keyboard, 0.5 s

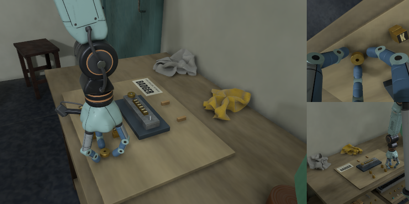R -102 422 430, 1 100 0, 55 0 83, 37, tips 0 -27 147, 23 13 146, -23 14 146. Base. Camera 449, 3 53 84, 100 -5 0

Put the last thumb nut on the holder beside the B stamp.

> x12 thumb 0 8 0 index -6 -4 1 middle 7 -4 0
